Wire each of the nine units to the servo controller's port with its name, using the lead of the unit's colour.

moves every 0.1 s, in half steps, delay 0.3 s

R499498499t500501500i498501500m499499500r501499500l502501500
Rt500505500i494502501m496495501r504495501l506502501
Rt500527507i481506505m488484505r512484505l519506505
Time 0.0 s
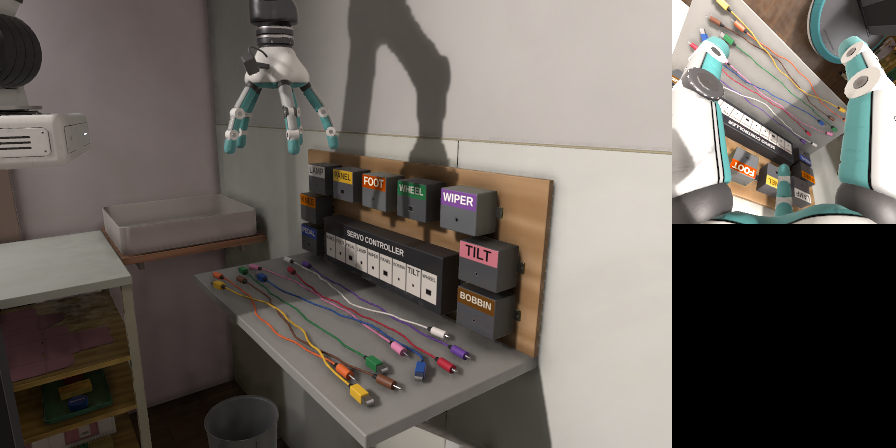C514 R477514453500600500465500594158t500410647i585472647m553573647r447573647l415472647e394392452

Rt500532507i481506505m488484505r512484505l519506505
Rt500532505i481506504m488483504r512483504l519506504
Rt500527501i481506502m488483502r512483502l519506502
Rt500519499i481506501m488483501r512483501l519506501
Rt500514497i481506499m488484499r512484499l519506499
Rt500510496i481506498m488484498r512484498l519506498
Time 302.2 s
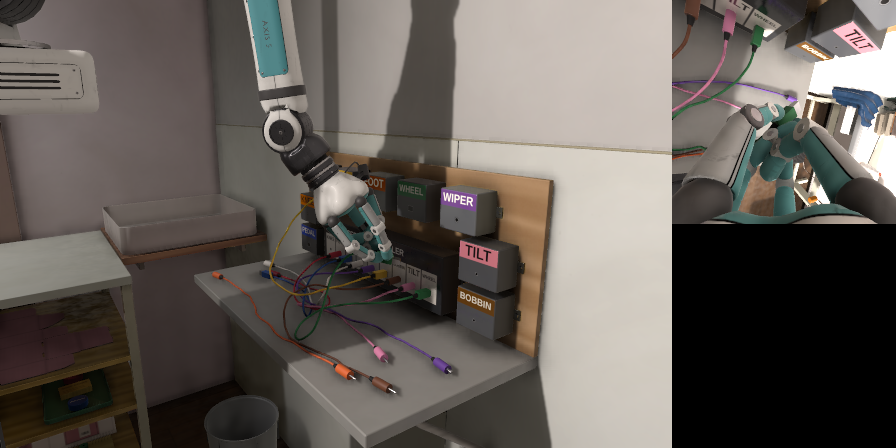C514 R518559445559581495501493400013t500487649i480506598m508515651r493512646l510503629e458409442

R504472543503462500500
R508474544503462500500
R515476543503460500500
R519480542503462500500
R524486538501464501500
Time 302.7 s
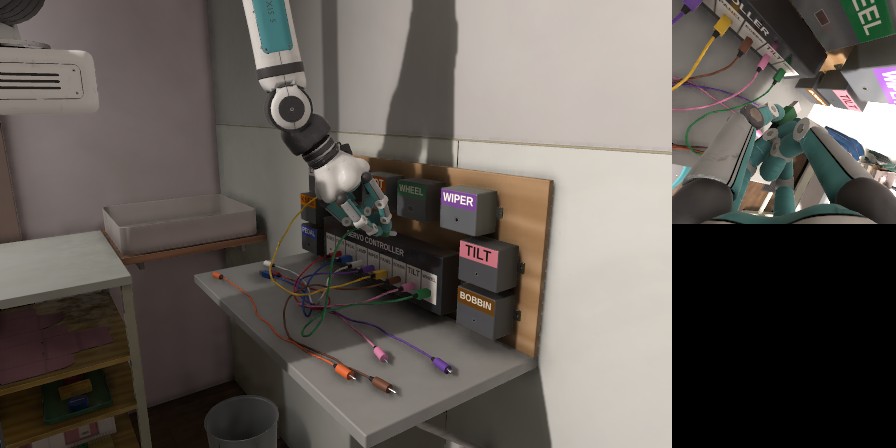C514 R518550459556580519540494408013t500487649i480506598m508515651r493512646l510503629e454402439

R527492532500468500500
R523496522501480499500
R516498515
R508498506
hold
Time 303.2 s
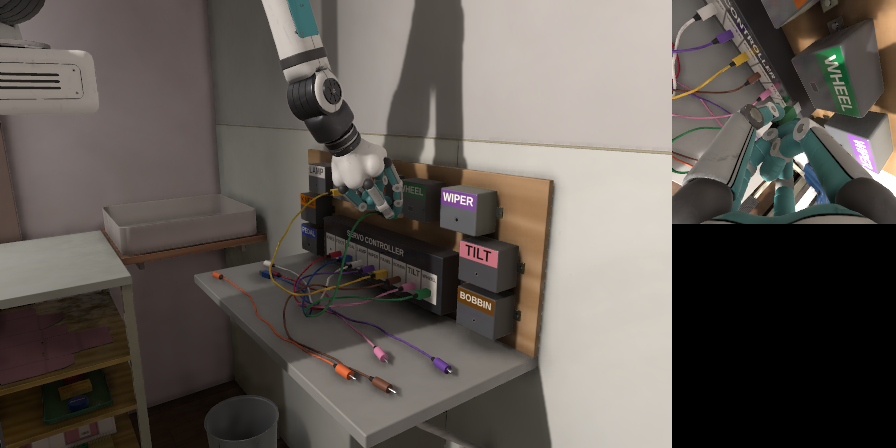C514 R524546469547580536566495425013t500487649i480506598m508515651r493512646l510503629e455403438

hold
hold
R504494507494504497500
R506490513489506494500
R507492510
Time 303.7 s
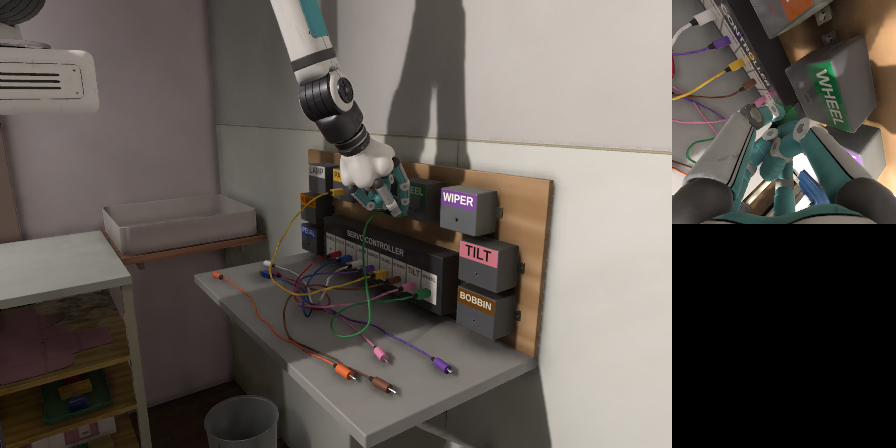C514 R526546471547580537567495426013t500487649i480506598m508515651r493512646l510503629e456403438

R504500502
R503502497
R503502497
R501500499503498494500
R504500502506494492500
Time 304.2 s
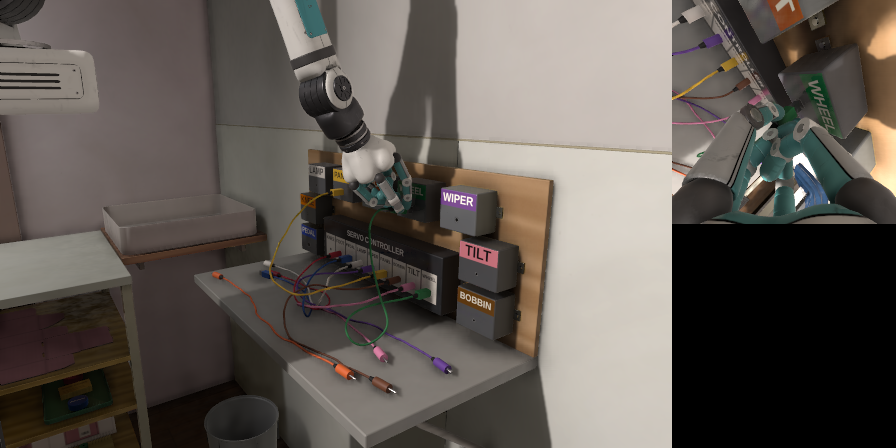C514 R528546473550581532565490425013t500487649i480506598m508515651r493512646l510503629e455403441

R508498506501498499500
R515496511497504506500
R512496510496504504500
R507498507499502501500
Rm499498500r508492495
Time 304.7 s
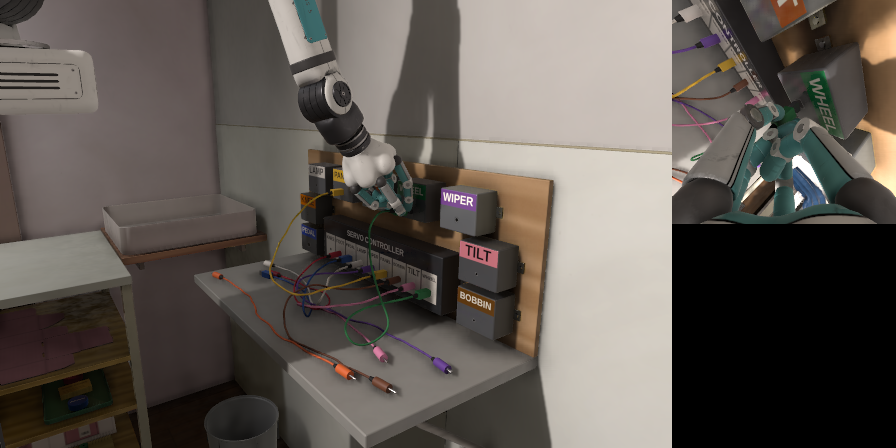C514 R528546472551579534566490426013t500487648i480506598m507515651r492512646l509503629e456404440

hold
hold
R500498500502498496500m499498499
R493498495505496493500r509492493
R489500491508492488500
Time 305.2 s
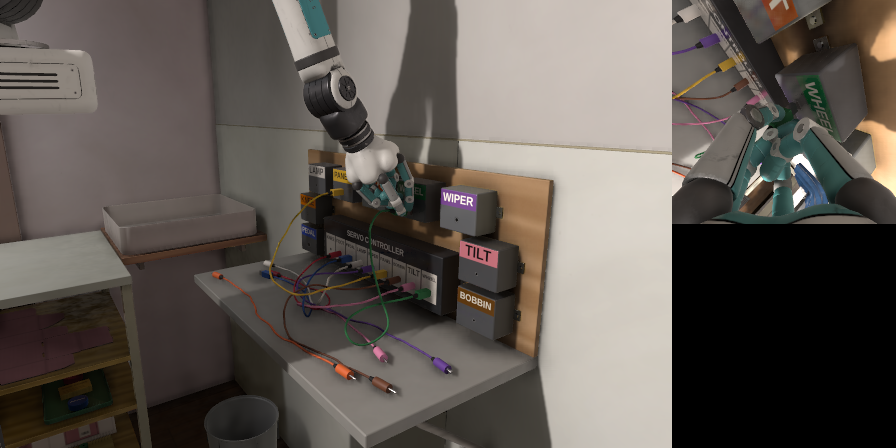C514 R529546473549581532565490425013t500488648i480506598m505515651r489512647l509503629e455404442

R485500489511488485500
R485500489512486481500
R486500488511486482500
R492500491506492489500
hold
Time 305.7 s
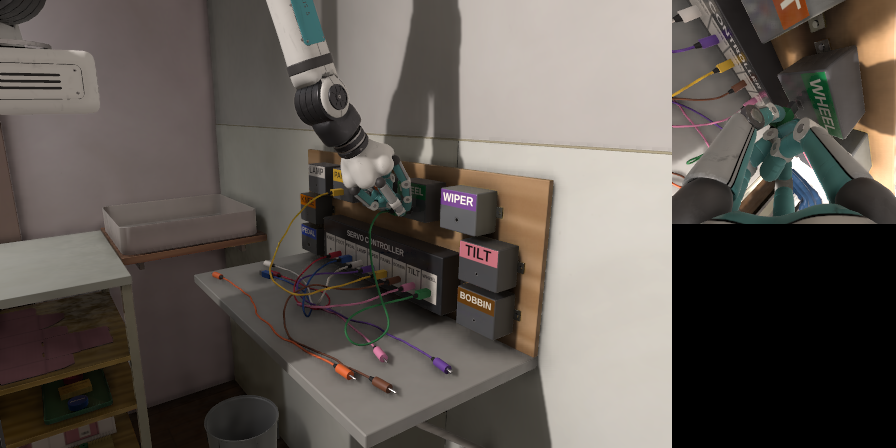C514 R528546472554575538568488428013t500488648i480506598m506515651r491513646l510503629e456404439

R499498501501500499500
hold
hold
hold
R501496504499506499500
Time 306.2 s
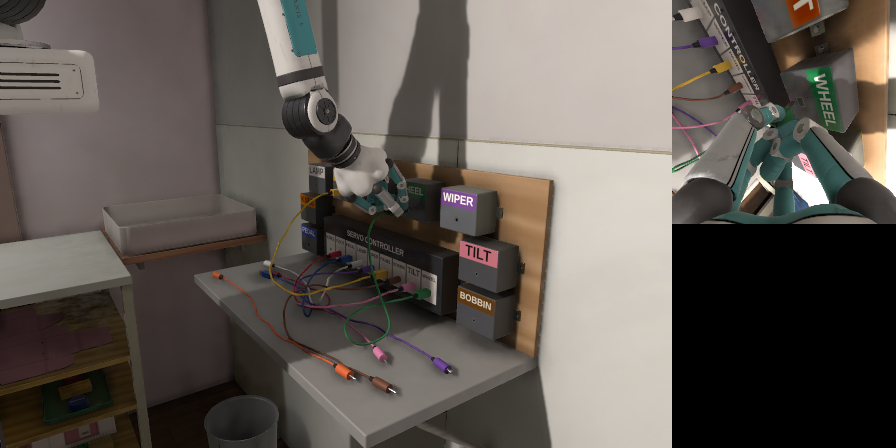C514 R526546471558568545571485431013t500488648i480506598m506515651r491513646l509503629e458407437

R505494509497514497500
R507496507497512497500
R507500505
R507502499
R504502496
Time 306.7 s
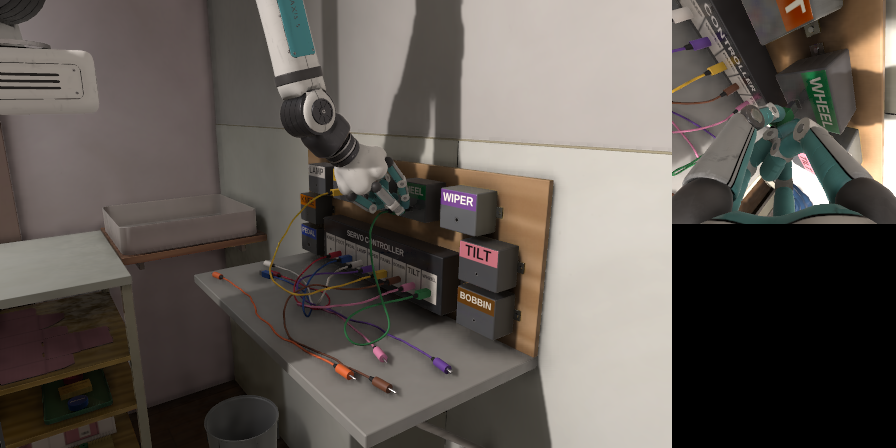C514 R527546473561568540566483427013t500488648i480506598m506515651r491513646l509503629e457406440

R503500497503496494500
R501500501506492492500
R507498505501498499500
R511496509497504506500
R508496509496504504500
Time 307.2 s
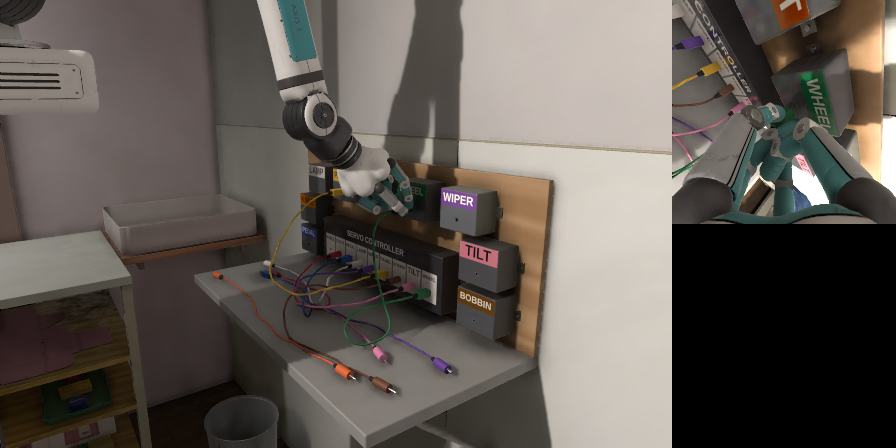C514 R529546473562565543568483428013t500488648i480506598m506515651r491513646l510503629e459408439

hold
R504498502500502500500
R504498502
R504498502500500500500
hold
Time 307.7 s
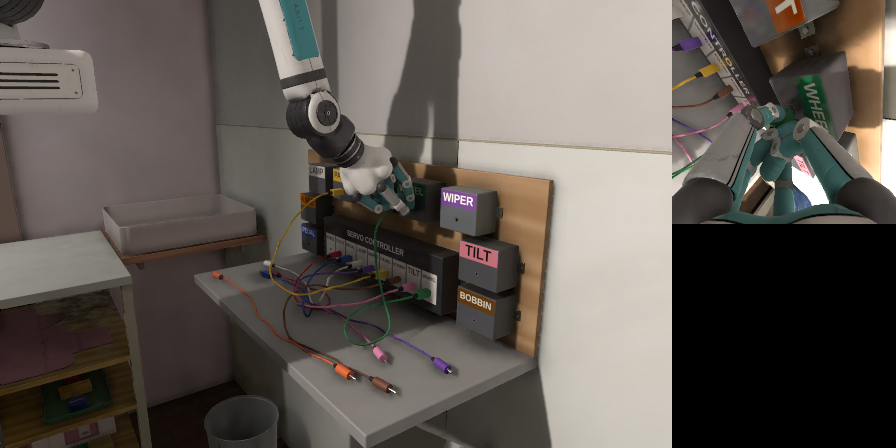C514 R530546474562568540566483427013t500488648i480506598m506515651r491512646l509503629e458408440

Rt500494500m507500500r498503500
Rt500493501m508499500
Rt500493501
Rt500493501m505501500r498504500
R497496500t500493500m503502500r499502500
Rt500497500m502503500
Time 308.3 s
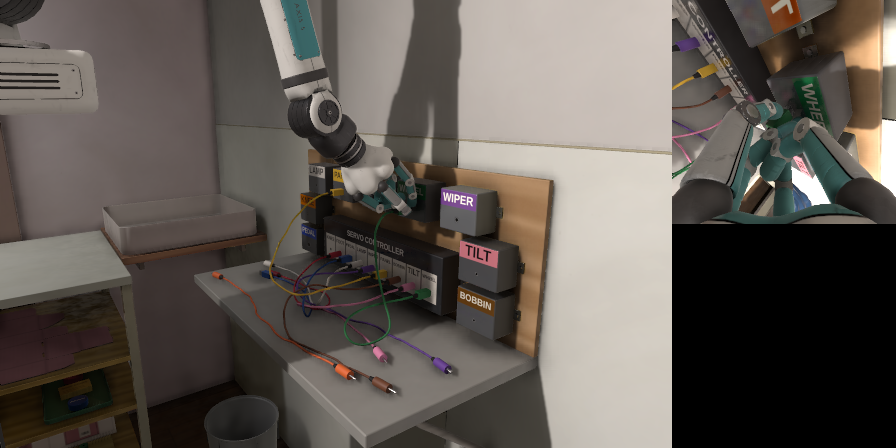C514 R531546474562568540566483427019t500482649i480506598m511513650r489515646l509503629e458408440

Rt500501498m501504500
Rm500505500r500499500
Rt500502499m499506500
hold
Rm501504500
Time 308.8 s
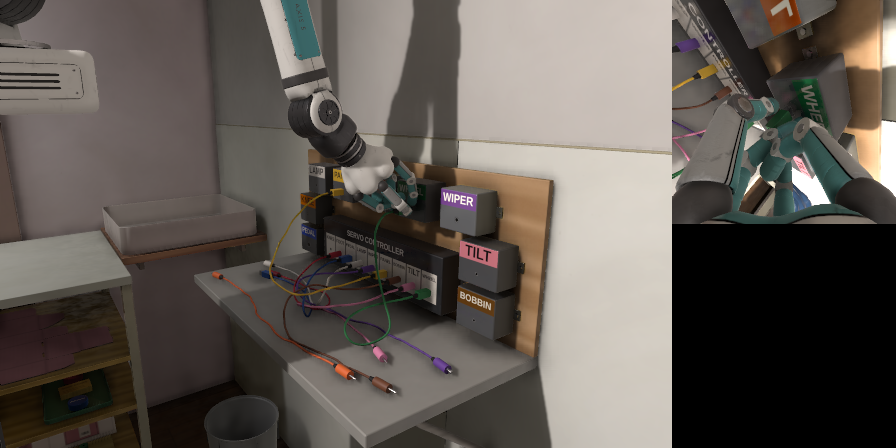C514 R531546474562568540566483427025t500479648i480506598m511516649r488516646l510503629e458408441

Rm503502500
Rm504500499
R499498499501502501500m506498499
R497500497501508510500m506498499
R494502497502514517500m504496498
R494502497502518520500m500496498
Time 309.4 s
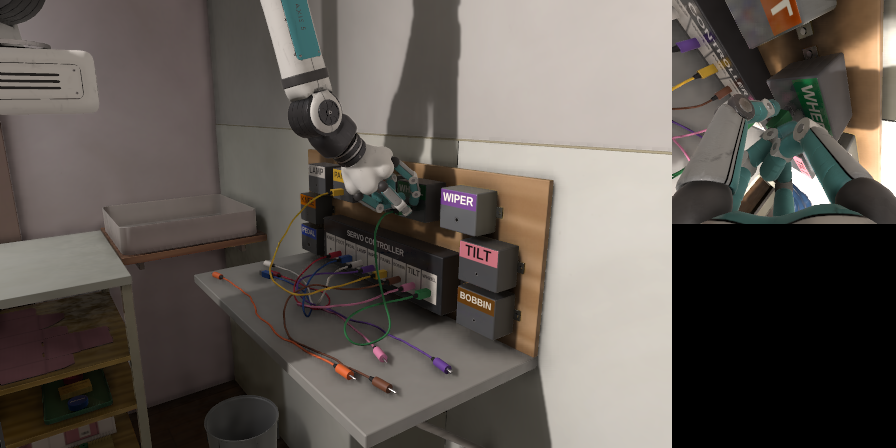C514 R531546474561568540566483427026t500479648i480506598m513519648r488516646l509503629e458408440

R494502497502518523500t500501500m497497499r500500501
R494502497502518523500t500502499m496500500
R495502494500518521500
R496500496501510513500m498502500
Rm498501501
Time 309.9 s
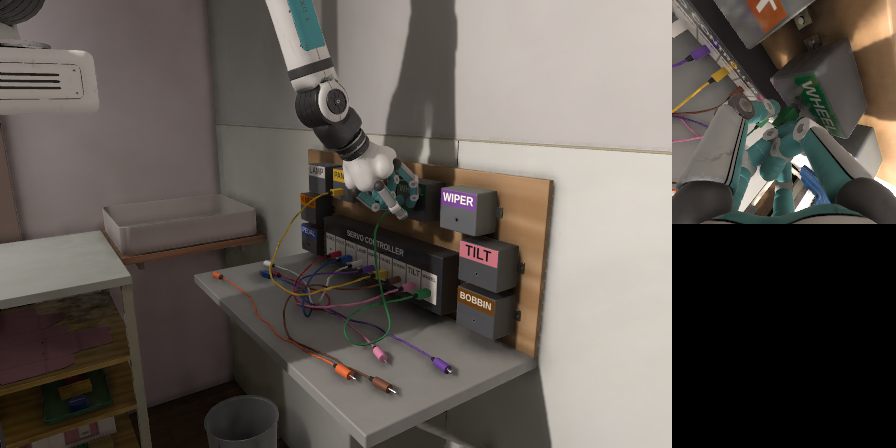C514 R529547474553578533556497417024t500480648i480506598m514515646r488516647l509503629e456405442

Rr500501500
R499498499500500500500t500501500
Rt500504501m498497500r502497500
Rt500510496r505493496
Rt500513493m498497500
Rt500514491m498497500r505494496
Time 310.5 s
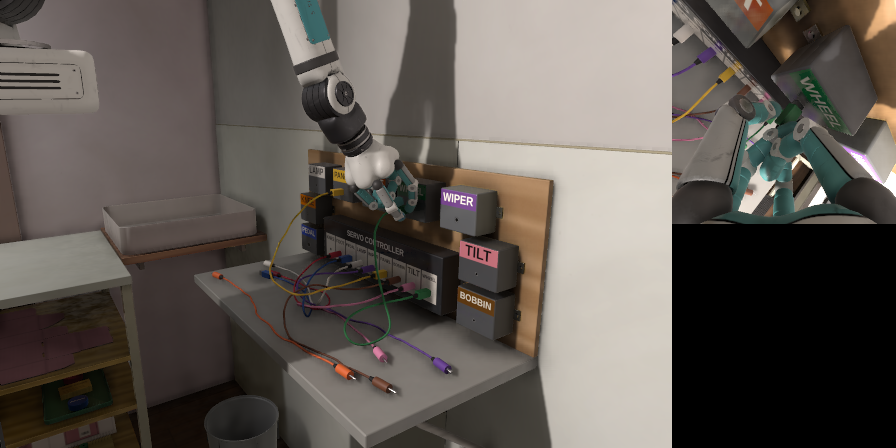C514 R529548473550581530552500415022t500482647i480506598m511516647r488516647l509503629e456405442

Rt500515490m498497500r504493496
Rt500514490
Rt500514490
Rm499496500
Rt500512494
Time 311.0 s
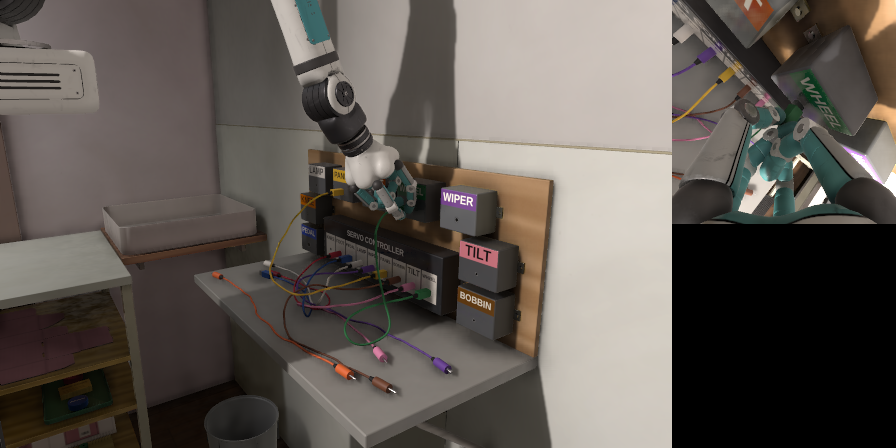C514 R529548473550581530552500415015t500489644i480506598m510515648r491515646l510503629e456405442

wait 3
R500498500
R501498504
R505496506
R508496509
R511496509r504490495
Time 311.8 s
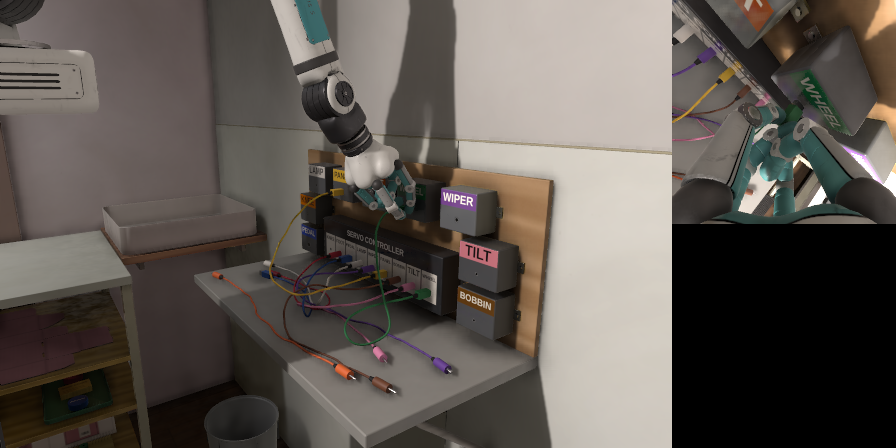C514 R529548473550581530552500415015t500490645i480506598m510515650r491515646l509503629e456405442

R515496511r505490495
R516496512
R519496512
R519496512
hold
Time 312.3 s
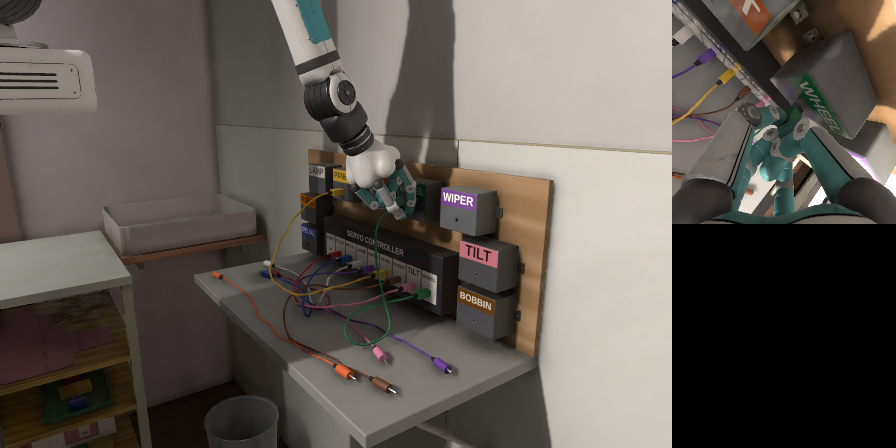C514 R529548474550582530552500414015t500490645i480506598m508516650r490516646l509503629e456405443

hold
hold
Rt500520488m492484491r506490497
Rt500521486r507488494
Rm492484491
hold
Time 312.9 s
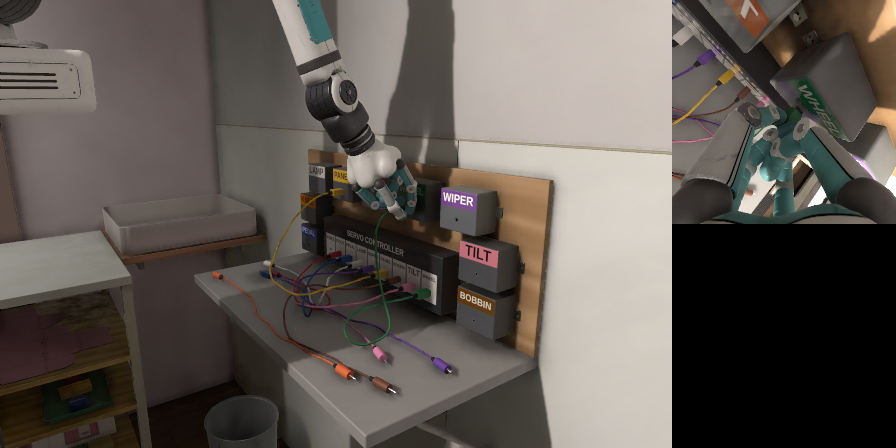C514 R530548474549582530552500415015t500490645i480506598m508516649r490516646l509503629e456405443

hold
Rt500520486
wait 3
R521494511
R525494515
R529494517
R532494520
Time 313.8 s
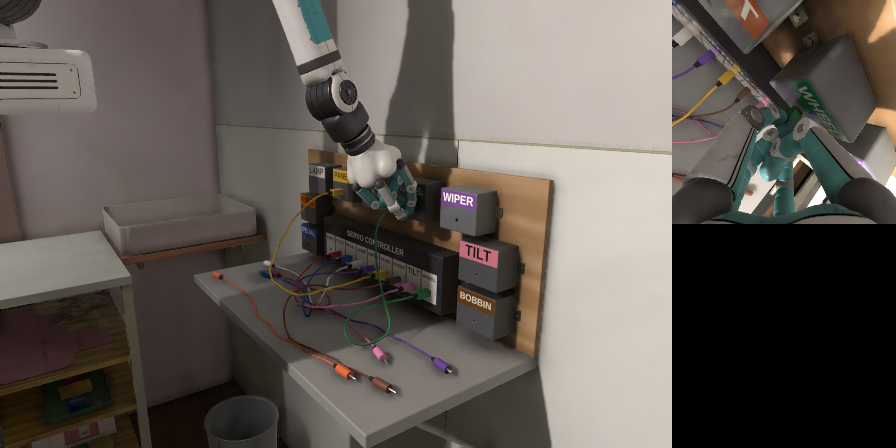C514 R530548475549582530552500415014t500492645i480506598m506516649r490516647l509503629e456405443

hold
hold
hold
hold
R518494508
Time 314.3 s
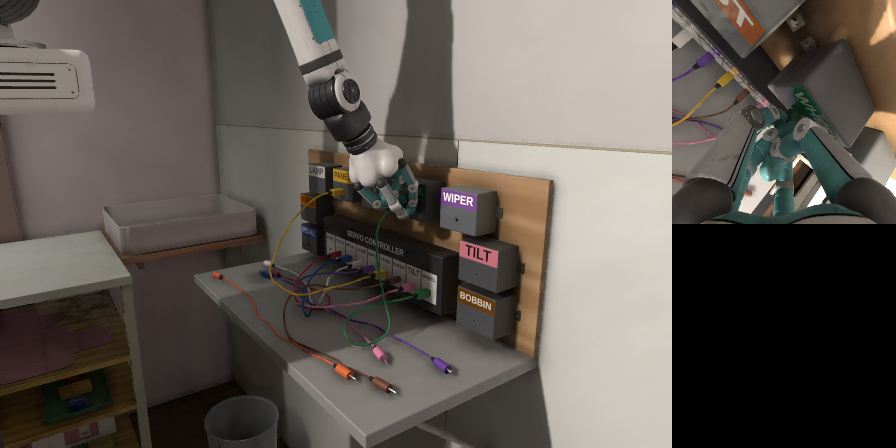C514 R531548476549582529552500414014t500492645i480506598m505516649r489517647l509503629e456406444

R510496502
R504496499
R499496496
R499496496
R499496496
R497496497
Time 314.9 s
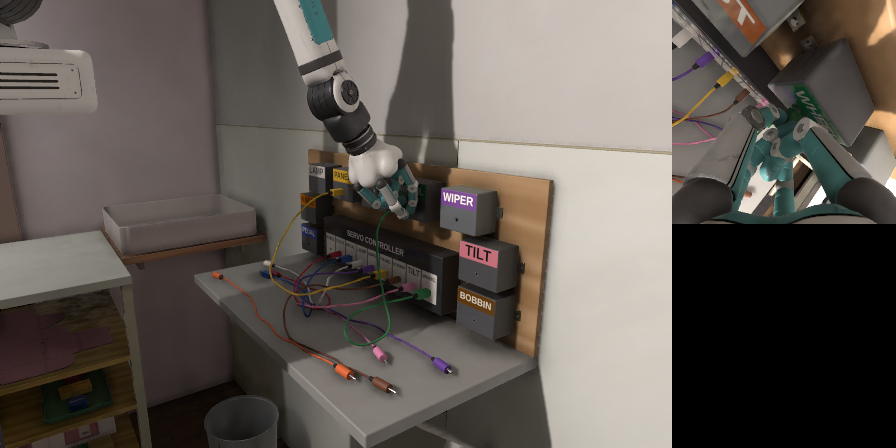C514 R530548475550581530552500415014t500492645i480506598m506516649r490516647l509503629e456405443

hold
R499496496
hold
Rt500506493m505498498r501493499
Rt500485502m510500499r501489499
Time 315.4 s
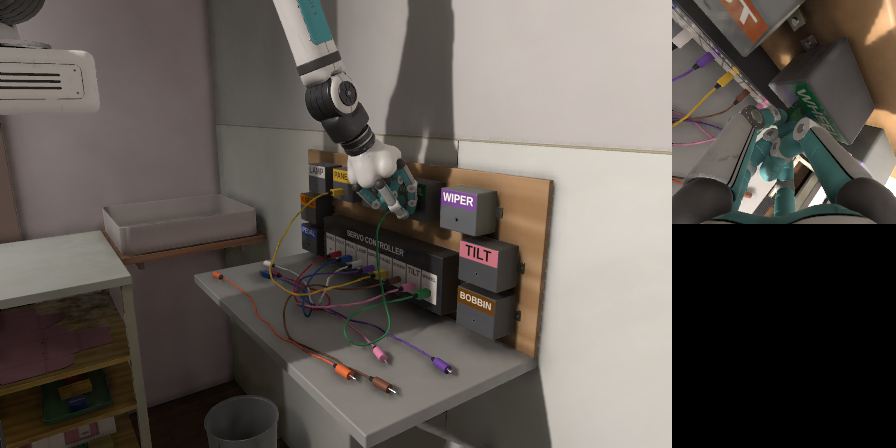C514 R530548475550581530552500415014t500492646i480506598m507516650r491517647l509503629e456405443

Rm514500500r498488500
Rt500485502m513499498r498487498
Rt500491500m500497497r501486495
Rt500501498m493496497r501487494
Rt500506497m486497498r500492495
Rt500506499m490498500r499496497
